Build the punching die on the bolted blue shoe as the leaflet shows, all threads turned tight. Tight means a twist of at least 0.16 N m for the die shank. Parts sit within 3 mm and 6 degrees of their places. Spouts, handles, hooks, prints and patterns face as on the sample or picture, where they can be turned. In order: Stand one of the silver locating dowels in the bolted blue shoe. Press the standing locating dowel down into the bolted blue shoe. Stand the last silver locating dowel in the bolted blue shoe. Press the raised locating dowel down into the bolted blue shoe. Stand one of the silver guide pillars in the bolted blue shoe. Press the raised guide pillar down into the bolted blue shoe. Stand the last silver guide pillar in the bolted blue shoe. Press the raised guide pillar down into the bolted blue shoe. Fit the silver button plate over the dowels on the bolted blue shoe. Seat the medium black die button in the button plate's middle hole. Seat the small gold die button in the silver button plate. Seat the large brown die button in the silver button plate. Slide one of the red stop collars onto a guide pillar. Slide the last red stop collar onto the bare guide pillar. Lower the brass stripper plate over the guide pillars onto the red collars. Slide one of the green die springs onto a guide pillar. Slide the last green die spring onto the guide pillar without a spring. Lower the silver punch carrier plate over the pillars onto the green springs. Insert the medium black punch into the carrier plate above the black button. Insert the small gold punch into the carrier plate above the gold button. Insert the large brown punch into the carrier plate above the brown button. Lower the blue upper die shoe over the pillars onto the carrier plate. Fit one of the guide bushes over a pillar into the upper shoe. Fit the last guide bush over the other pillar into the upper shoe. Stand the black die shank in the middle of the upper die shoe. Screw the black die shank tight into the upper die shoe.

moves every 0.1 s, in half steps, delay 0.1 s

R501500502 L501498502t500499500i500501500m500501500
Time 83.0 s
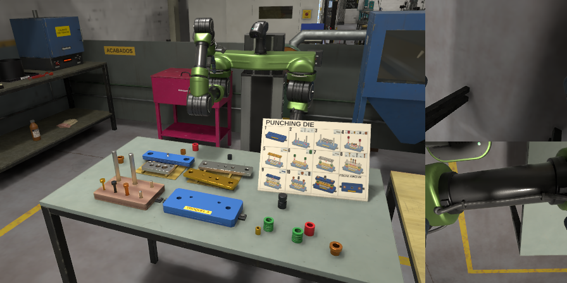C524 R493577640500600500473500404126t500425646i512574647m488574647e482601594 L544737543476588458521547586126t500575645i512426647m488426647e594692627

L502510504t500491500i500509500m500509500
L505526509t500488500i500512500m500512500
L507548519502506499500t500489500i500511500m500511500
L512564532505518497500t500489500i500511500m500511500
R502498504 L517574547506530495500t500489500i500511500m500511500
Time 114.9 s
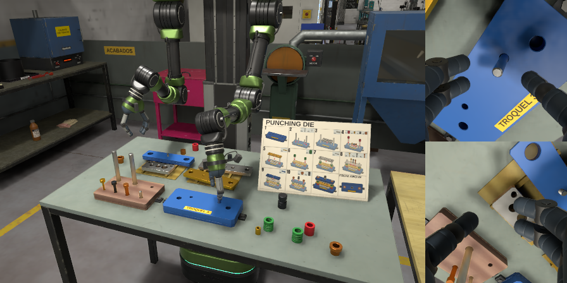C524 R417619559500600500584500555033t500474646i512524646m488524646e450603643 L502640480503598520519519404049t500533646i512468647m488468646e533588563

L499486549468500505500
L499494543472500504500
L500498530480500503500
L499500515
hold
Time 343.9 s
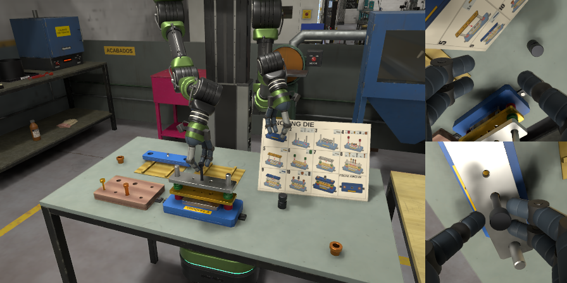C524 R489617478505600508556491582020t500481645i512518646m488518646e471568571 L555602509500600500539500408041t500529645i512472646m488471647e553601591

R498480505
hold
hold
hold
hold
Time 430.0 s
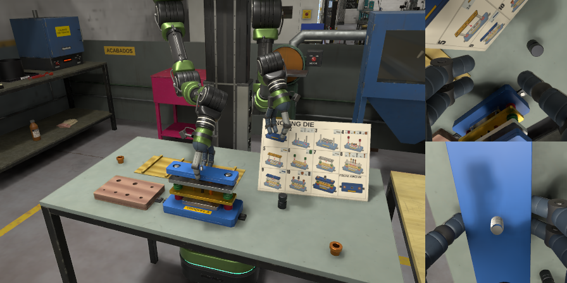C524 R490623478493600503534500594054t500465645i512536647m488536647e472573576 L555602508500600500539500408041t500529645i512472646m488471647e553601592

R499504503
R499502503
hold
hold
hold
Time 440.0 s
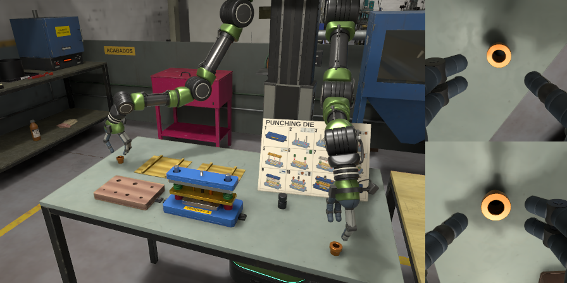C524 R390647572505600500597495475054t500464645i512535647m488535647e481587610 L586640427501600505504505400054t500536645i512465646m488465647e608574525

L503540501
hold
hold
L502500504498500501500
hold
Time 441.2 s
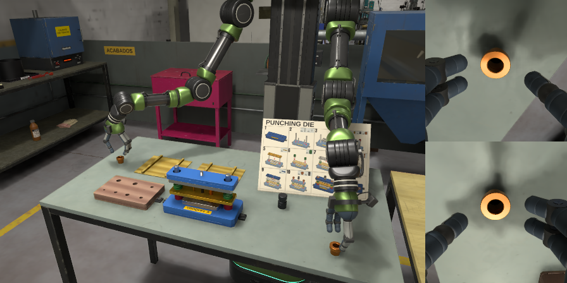C524 R390647572504600500597496475054t500464645i512535647m488535647e481587610 L586647426500600504501504400054t500536645i512465646m488465647e609573524

L504506503t500496500i500504500m500504500
L501516502t500495500i500505500m500505500
L501526502t500495500m500505500
L501530502t500495500i500505500m500505500
L502528504t500495500i500505500m500505500
L502524504t500495500i500505500m500505500
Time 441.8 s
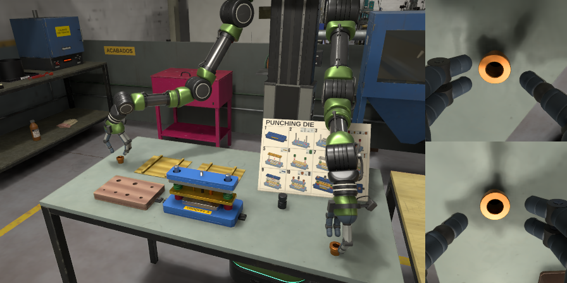C524 R390647572504600500597496475054t500464645i512535647m488535647e481587610 L586651426500600505501505400044t500531645i512470646m488470647e608572522

L502518504t500495500i500505500m500505500
L502512504t500495500i500504500m500505500
Lt500495500i500504500m500505500
Lt500495500i500504500m500505500
Lt500499500i500501500m500501500
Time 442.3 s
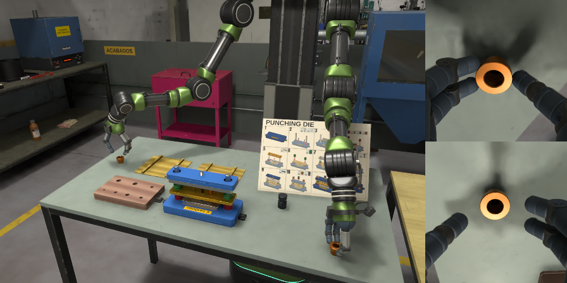C524 R390647572504600500597496475054t500464645i512535647m488535647e481587610 L586655426500600505501505400030t500523646i512476646m488477647e608570521

Lt500488495i500509497m500510496
Lt500476489i500518493m500519492
Lt500469484i500524490m500526489
L498486501t500471485
L492466502i500524491
L472446503500502500500t500472486
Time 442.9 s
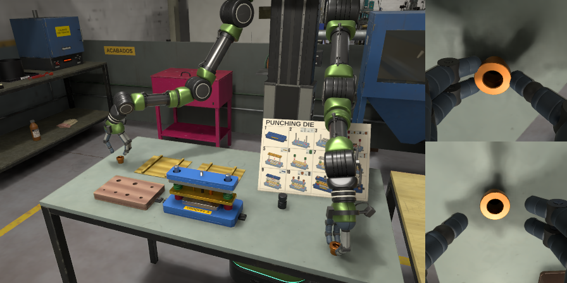C524 R390647572504600500597496475054t500464645i512535647m488535647e481587610 L586655426500600505501505400025t500520644i512478646m488478646e608570521

L444434504500506500500
L416426508500508500500
L396424513500510500500
L387424521500510500500
L384426529500510500500
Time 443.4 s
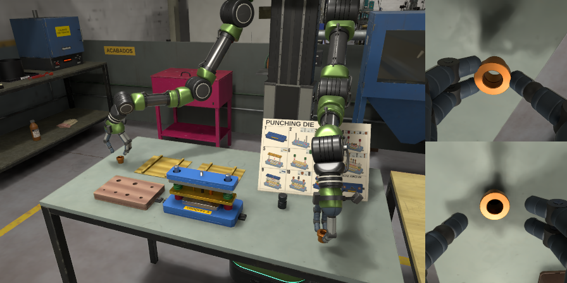C524 R390647572504600500597496475054t500464645i512535647m488535647e481587610 L573643427500600504497504400025t500520644i512478646m488478646e603570523

L384428538500510500500
L385428544500510500500
L389428551500512500500
L390430557500512500500
L394432564500512500500
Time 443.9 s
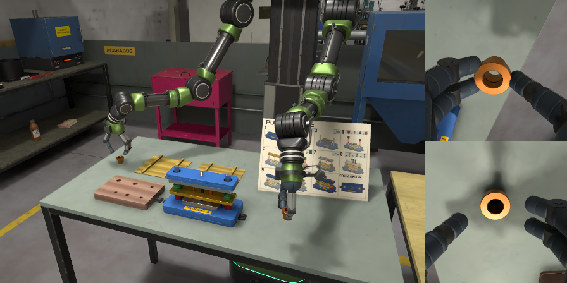C524 R390647572504600500597496475054t500464645i512535647m488535647e481587610 L549628434501600504490504401025t500520644i512478646m488478646e592569526

L396434570500510500500
L400436577500510500500
L406438583501510502500
L411440589503510501500
L417444595503510501500
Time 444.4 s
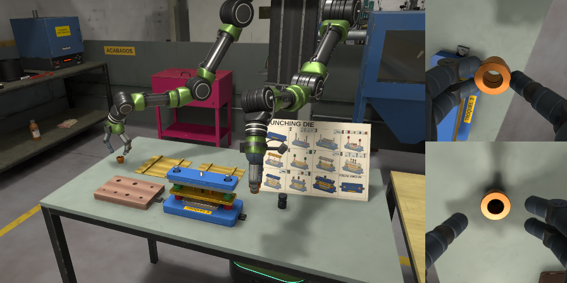C524 R390647572504600500597496475054t500464645i512535647m488535647e481587610 L527615448501600504482504402025t500520644i512478646m488478646e583569532

L424450596500510500500
L436460590500510500500
L452474577t500473487i500525490m500526489
L468488560
L481498541
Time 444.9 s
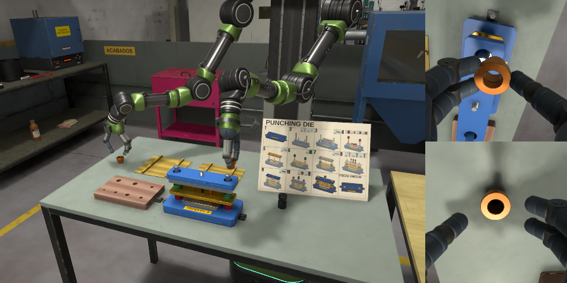C524 R390647572504600500597496475054t500464645i512535647m488535647e481587610 L512606466502600504475504403025t500520644i512478646m488478646e576571540

hold
hold
L502498504
hold
L504498503500502500500
hold
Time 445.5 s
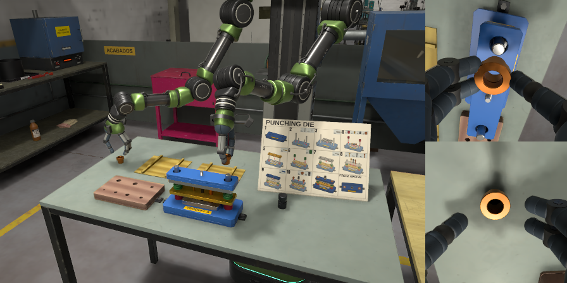C524 R390647572504600500597496475054t500464645i512535647m488535647e481587610 L509606471502600504475504403025t500520644i512478646m488478646e575572543

hold
L506512499502500499500
L509528495504500498500
L512540494
L512542494504500500500
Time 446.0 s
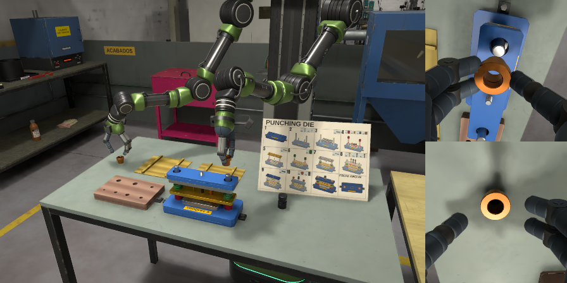C524 R390647572504600500597496475054t500464645i512535647m488535647e481587610 L509608471502600505474505404025t500520644i512478646m488478646e575572542

L510538497
L506530499
L505526502
L505522502
L504524503
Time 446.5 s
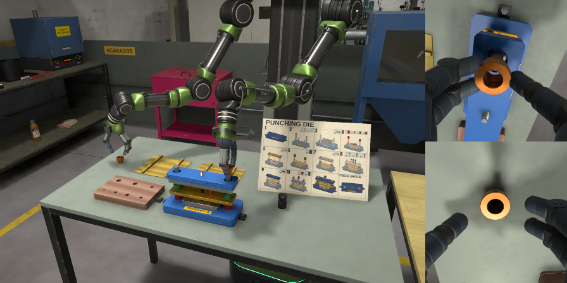C524 R390647572504600500597496475054t500464645i512535647m488535647e481587610 L510616470503600507474508404025t500520644i512478646m488478646e576572542

L503524501
L503522501
L504518503
L504518503
L504516503
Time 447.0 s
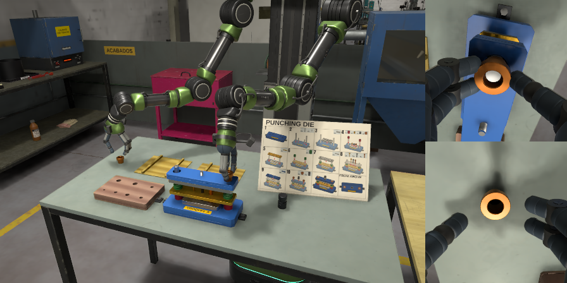C524 R390647572504600500597496475054t500464645i512535647m488535647e481587610 L511620470503600507474507404025t500520644i512478646m488478646e577573543

L504512503
L504506503
hold
L504504503
hold
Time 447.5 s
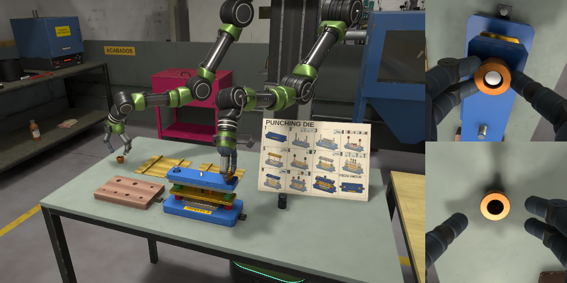C524 R390647572504600499597496475054t500464645i512535647m488535647e481587610 L511622470502600507474507404025t500520644i512478646m488478646e577573543

hold
Lt500486495i500513496m500514496
Lt500499500i500501500m500501500
Lt500501500i500499500m500499500
Lt500502500i500497500m500497500
Lt500502500
Li500498500
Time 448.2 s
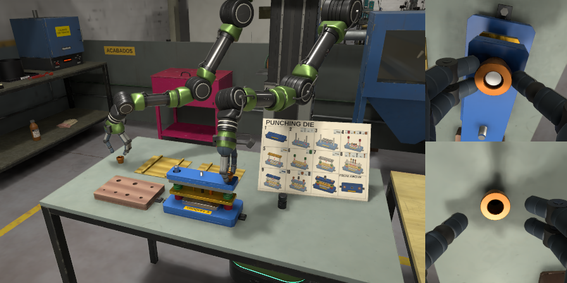C524 R390647572504600500597496475054t500464645i512535647m488535647e481587610 L511622470503600507474507404030t500523644i512476646m488476646e577573543

Lm500499500
R504496503 Lt500501500
Lt500502500m500499500
hold
L504496500t500502500
L504492500t500502501m500499500
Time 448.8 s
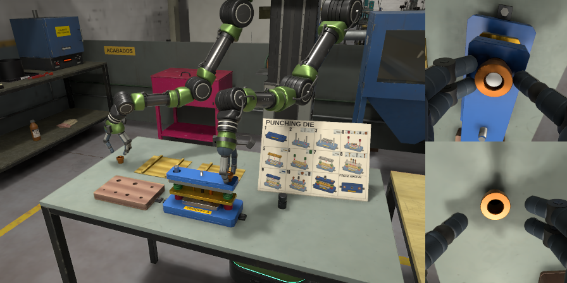C524 R390647572504600499597496475054t500464645i512535647m488535647e481587610 L511622471503600507474507404034t500525644i512474646m488474646e577574543

L503486501t500502501
L504484503i500499501
L504482503
L504484503501500502500
L504486503
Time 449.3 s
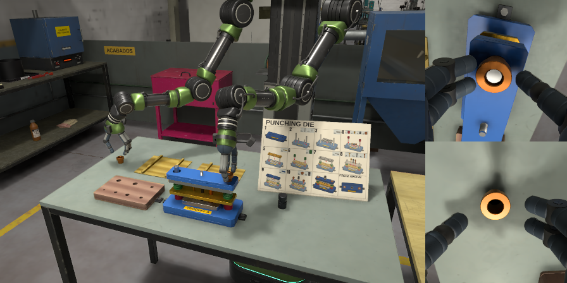C524 R390647572504600500597496475054t500464645i512535647m488535647e481587610 L511620471503600507474507404037t500528645i512473647m488473646e577573543

hold
hold
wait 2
L503498501
Lt500496500i500505500m500504500
L503498501500498500500t500495500i500506500
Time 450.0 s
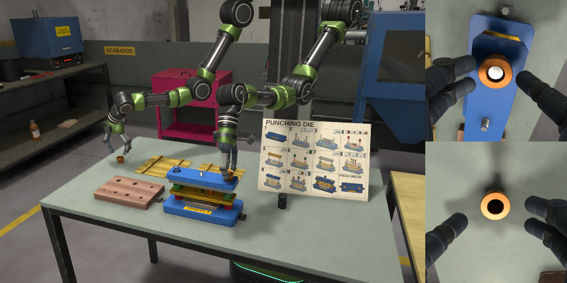C524 R390647572504600500597496475054t500464645i512535647m488535647e481587610 L511619471502600507474508404037t500527645i512473647m488473646e577573543

L503498501t500495500i500506500m500504500
Lt500495500i500506500m500504500
Lt500495500i500506500m500504500
Lt500500501i500506500m500504500
Lt500501500i500506499m500504500
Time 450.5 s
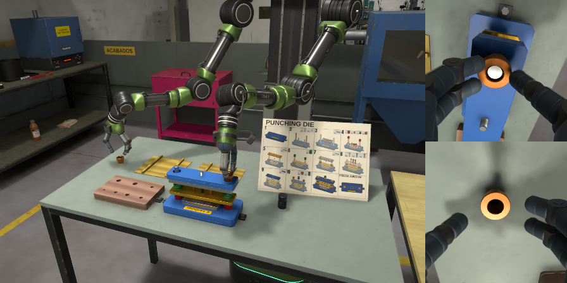C524 R390647572504600500597496475054t500464645i512535647m488535647e481587610 L511619470502600507475508403024t500521646i512481647m488480646e577573543

L503502501i500507499m500504500
L503506501i500502499m500504500
L503512501m500505500
L504518500498500501500t500496499i500504499m500502500
L505524502t500490497i500508498m500506498
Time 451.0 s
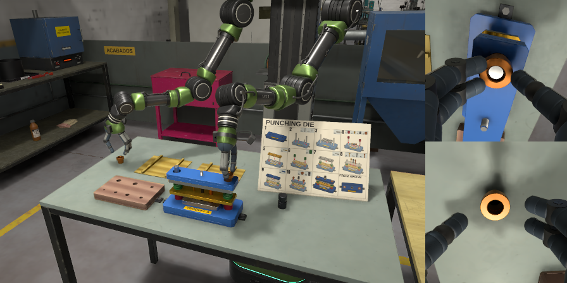C524 R390647572504600499597496475054t500464645i512535647m488535647e481587610 L511619471502600507475508403023t500523646i512483647m488483647e577573542

L505528502t500486495i500512496m500510496
L505532502t500486495i500513496
L505532502
L508534503
L508534503
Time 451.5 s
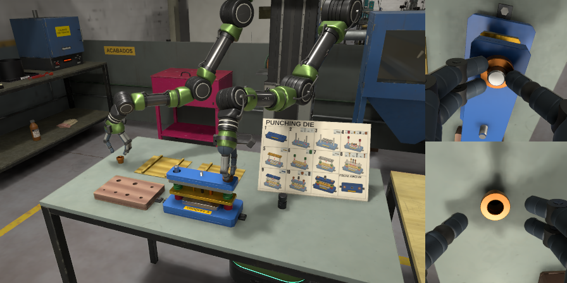C524 R390647572504600499597496475054t500464645i512535647m488535647e481587610 L511622471501600506475506403017t500517644i512484647m488484646e577574543

L509538504
L506542503
L508542503
hold
L509542504
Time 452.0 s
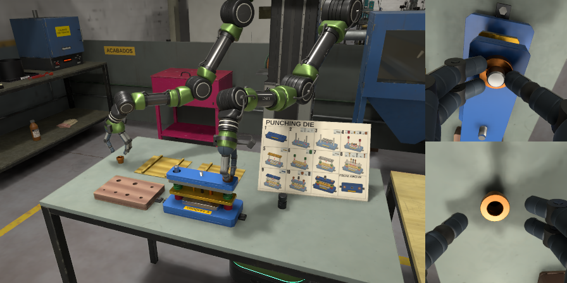C524 R391647573504600499597496475054t500464645i512535647m488535647e481587610 L511622471501600505475505403017t500516643i512483647m488483646e577573543

hold
hold
R500508496t500504500i500496500m500496500
R499518494500502500500t500505500i500495500m500495500
R497530495t500505500i500495500m500495500
R496532493t500505500i500495500m500495500
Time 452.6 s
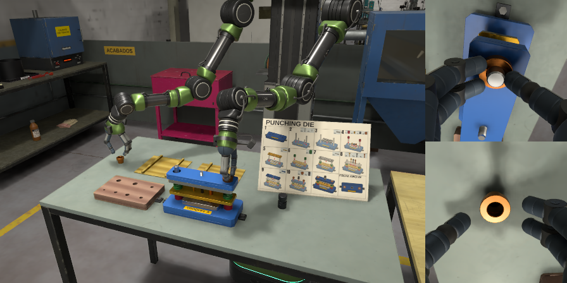C524 R390649572504600499597495475047t500468645i512532647m488531647e480587610 L511622470501600505475505403017t500516643i512483646m488483646e577574543

R497532495t500505500i500495500m500495500
R500528496t500505500i500495500m500495500
R501522497t500505500i500495500m500495500
R501514497t500505500i500495500m500495500
R501508497t500505500i500495500m500495500
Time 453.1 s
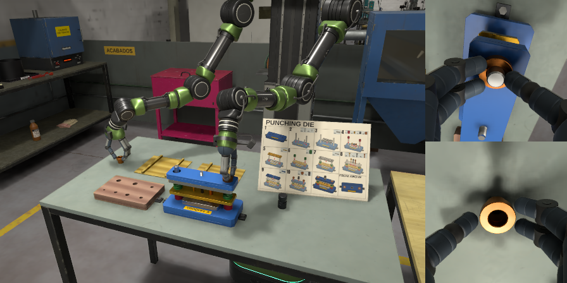C524 R390654572504600499597496474033t500475645i512525647m488524647e479586609 L511622470501600505475505403017t500516643i512483646m488483646e577574543

R501504497t500505500i500495500m500495500
Rt500505499i500496499m500495499
Rt500517493i500487495m500486495
Rt500528486i500478491m500478491
Rt500531484i500475490m500475489
Rm500475490
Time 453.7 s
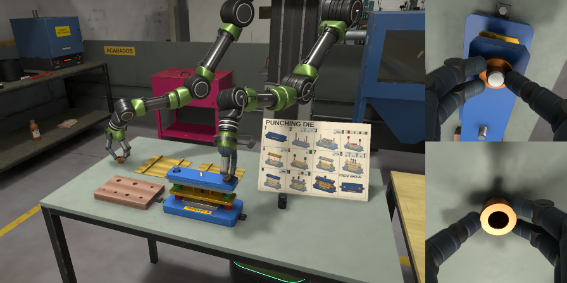C524 R390655572504600499597496474025t500479645i512522646m488521646e479586609 L511622470501600505475505403017t500516643i512483646m488483646e577574543

Ri500474490
R501502493
hold
hold
hold
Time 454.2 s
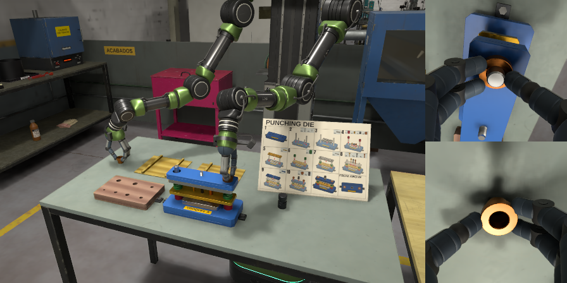C524 R390655571504600499597496474024t500480644i512522646m488521646e479585609 L511622470501600505475505403017t500516643i512483646m488483646e577574543

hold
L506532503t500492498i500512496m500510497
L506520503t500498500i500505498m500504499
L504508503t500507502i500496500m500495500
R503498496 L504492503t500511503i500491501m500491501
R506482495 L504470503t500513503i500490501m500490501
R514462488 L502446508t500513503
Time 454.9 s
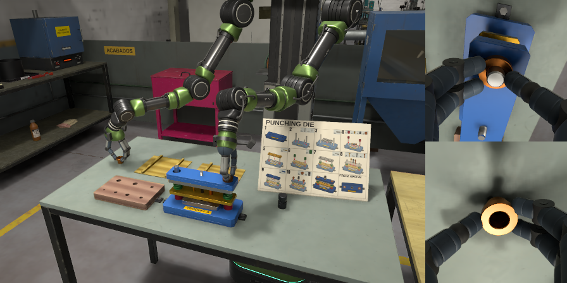C524 R390655571505600499597495474024t500480644i512522646m488521646e479585609 L511622470502600506475506403021t500518643i512480646m488479646e577574543

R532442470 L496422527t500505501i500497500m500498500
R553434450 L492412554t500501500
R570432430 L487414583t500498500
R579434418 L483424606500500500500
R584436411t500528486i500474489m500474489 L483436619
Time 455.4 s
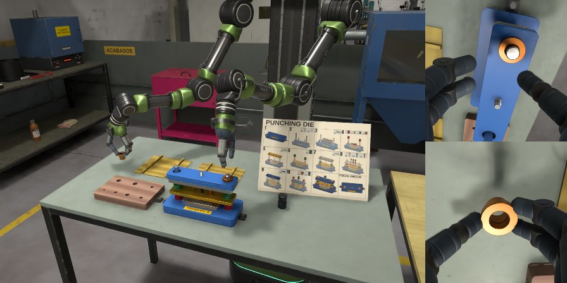C524 R396645563504600499597496474024t500480644i512522646m488521646e484588607 L509608477502600506475507403039t500529646i512473647m488473647e576575545

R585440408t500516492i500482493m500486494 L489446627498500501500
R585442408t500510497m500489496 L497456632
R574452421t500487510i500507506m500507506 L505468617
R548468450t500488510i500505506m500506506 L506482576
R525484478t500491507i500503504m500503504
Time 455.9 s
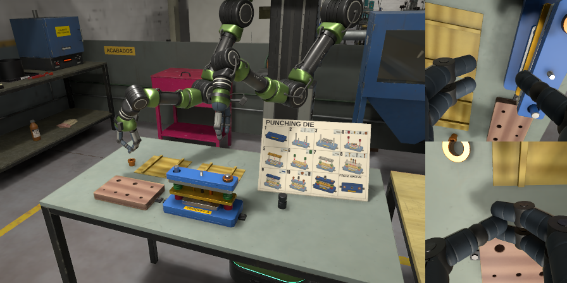C524 R413634545504600499597496474000t500500638i512505643m488505643e490588600 L506597502501600505475505403037t500527646i512473647m488473647e576581557

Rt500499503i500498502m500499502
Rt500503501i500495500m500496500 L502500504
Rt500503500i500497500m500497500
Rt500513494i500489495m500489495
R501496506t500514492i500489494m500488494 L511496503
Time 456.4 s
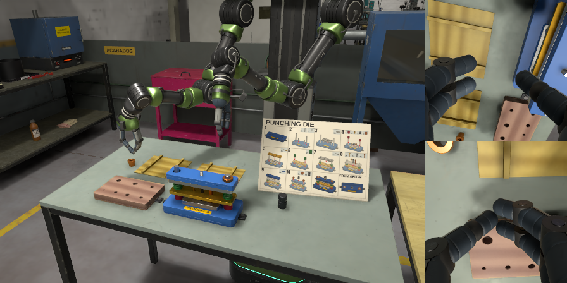C524 R415632542504600499597496474000t500493645i512505647m488506647e491588599 L507596506501600505475506403037t500527646i512473647m488473647e576582559

R495494521t500500497i500502498m500502498 L527488509500498500500
R485498537t500478502i500519502m500520502 L548482514500496500500
R474512559t500471503i500526502m500525502 L574482520498492501500
R466528574t500472502i500527501m500527501 L598484524498488501500
R464544582i500518500m500518500 L618488524498484501500
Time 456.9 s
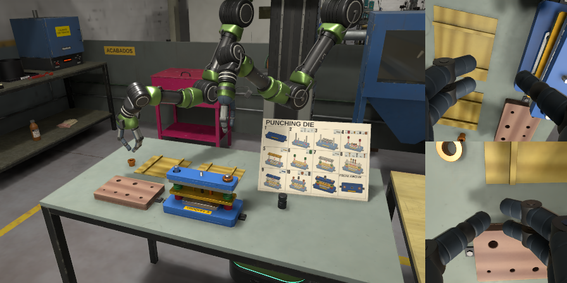C524 R414632545505600499596495474009t500486644i512512646m488513646e490589601 L511595508501600505476506403037t500527646i512473647m488473647e579584560

R464554582t500492500m500510500 L628492521499482498500
R468554573 L635496518499482498500
R475552560 L638500509499480498500
R484544542 L639502502497480499500
R491534525 L639502498499480498500
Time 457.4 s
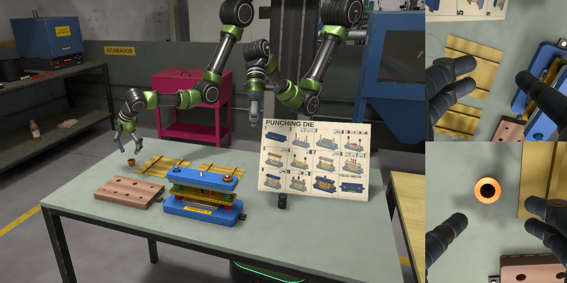C524 R406641561505600499596495474054t500464646i512535647m488535647e490591609 L535593512500600504487504401037t500527646i512473647m488473647e593593565

R496520513 L638504492499482498500
L638504487499482498500
L637506481497482499500
L635508477497480499500
L634510471497480499500
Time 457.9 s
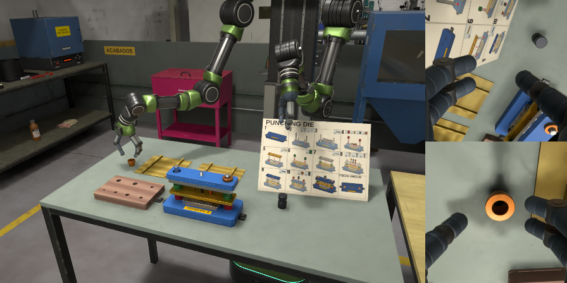C524 R404647565505600499597495474054t500464646i512535647m488535647e490592610 L565593510499600503502503400037t500527646i512473647m488473647e608598570

L631510466499480498500
L630512459499482498500
L627514454496482497500
L622516448496482497500
L615518447497482499500
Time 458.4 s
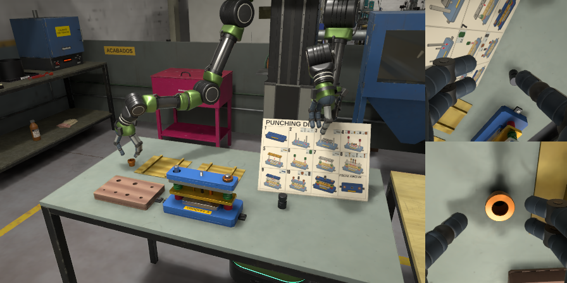C524 R404647565504600499597495474054t500464646i512535647m488535647e490592610 L592596502499600501516502401037t500527646i512473647m488473647e618601573

L600520450497484499500
L582520455497486499500
L560522464
L541520474
L522514486
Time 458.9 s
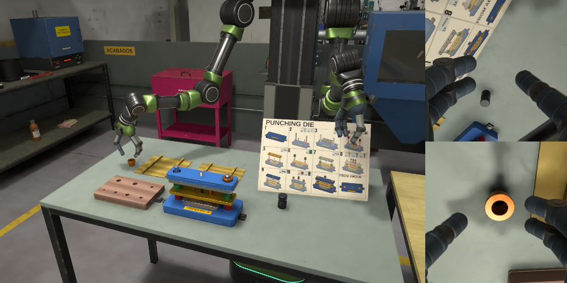C524 R404647565504600499597496474054t500464646i512535647m488535647e490592610 L611600492499600500526500403037t500527646i512473647m488473647e622601572

hold
hold
hold
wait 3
R503496505 L504500500
hold
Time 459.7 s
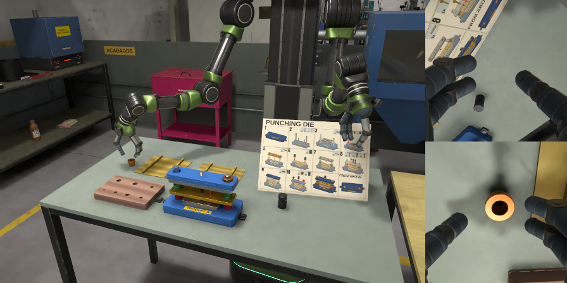C524 R404647565504600499597496474054t500464646i512535647m488535647e490592610 L614602490500600500527500404037t500527646i512473647m488473647e623601573

hold
hold
hold
R504508498498498501500t500505500i500495500m500495500
R504518495
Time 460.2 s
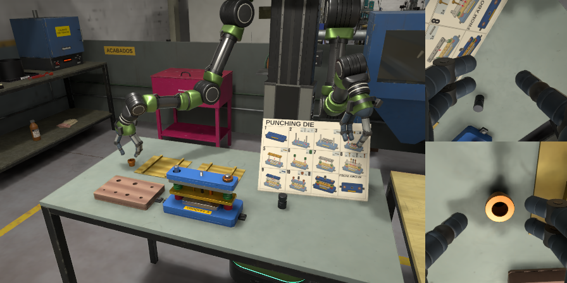C524 R404647566504600499597496474054t500464646i512535647m488535647e490592611 L614602490500600500527500404037t500527646i512473647m488473647e623601572

R506528495t500505500i500495500m500495500
R503532494t500506500i500495500m500495500
R504530495t500506500i500495500m500495500
R504526498t500506500i500495500m500495500
R503518501t500506500i500495500m500495500
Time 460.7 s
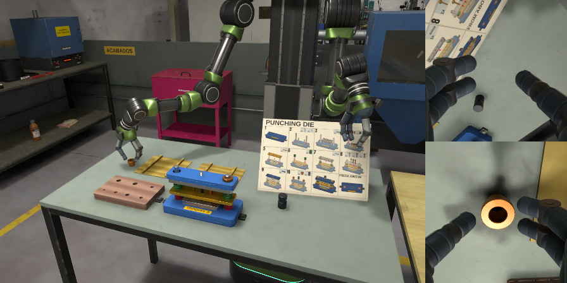C524 R405653564504600499597496475037t500473646i512527647m488527647e490592610 L614602490500600500527500404037t500527646i512473647m488473647e623601572

R501512502t500506500i500495500m500495500
R501506502t500506500i500495500m500495500
Rt500500499i500498500m500498500
Rt500512495i500491497m500491497
Rt500524489i500482493m500482493
Rt500532484i500475490m500475490
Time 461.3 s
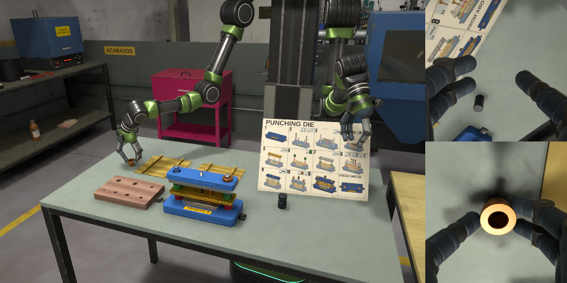C524 R405655564504600499597496475028t500478645i512522647m488523647e490592610 L614602490500600500527500404037t500527646i512473647m488473647e623601572

hold
R504488500t500529485
R509468495t500529486m500475490
R518448479i500475490
R535436459
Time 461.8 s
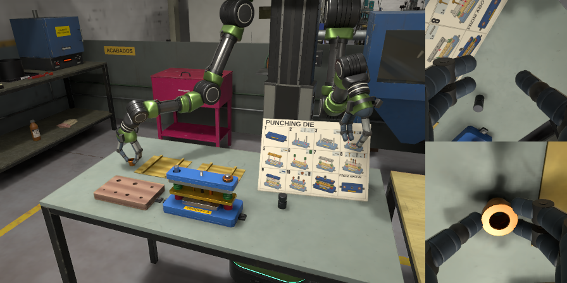C524 R405654564504600499597496475025t500480644i512522646m488522646e491592610 L614602490500600500527500404037t500527646i512473647m488473647e623601572

R551430437
R563430422
R572430413
R575432409
R576434408
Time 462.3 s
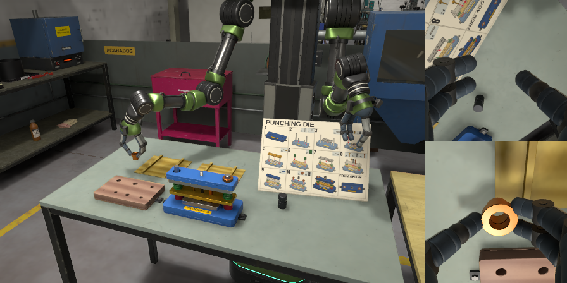C524 R415640552504600499597496475025t500480644i512522646m488522646e494592606 L614602490500600500527500404037t500527646i512473647m488473647e623601572

R575436407
R577436406
R577438406
R579438405
R579440405
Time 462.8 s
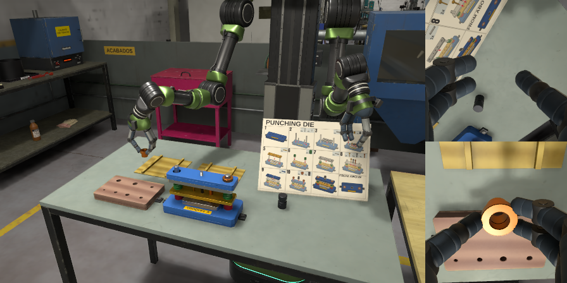C524 R430628532504600499597496475025t500480644i512522646m488522646e496589596 L614602490500600500527500404037t500527646i512473647m488473647e623601573

R579440405
R579442405
R579444405
R579446405
R579448405501500497500
